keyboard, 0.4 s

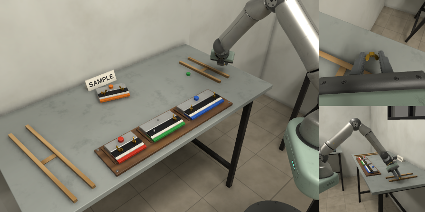R 333 719 1315, 24 72 65, 94 0 -35, 30. Camera 768, 0 61 79, 100 0 0

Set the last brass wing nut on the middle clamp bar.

> a55 r17 s76 k12 q23 j2 x7
